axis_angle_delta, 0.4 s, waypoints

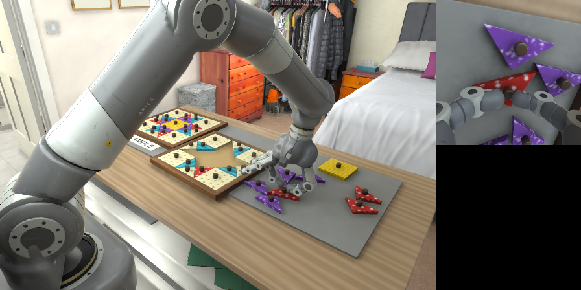R 628 -122 34, -1 15 -99, -9 98 15, 8, tips 0 -17 158, 30 123 158, 0 14 161, -30 125 157. Base. Camera -46 -461 533, 67 59 -44, 66 -75 -1

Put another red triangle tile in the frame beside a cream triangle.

position: 0.0 -0.1 0.7; gripper: 0.5; thumb: 0.0 0.0 -0.1; index: 0.0 -0.4 0.3; middle: 0.0 -0.3 -0.2; ring: 0.0 -0.4 0.4
base: 0.0 0.0 0.0
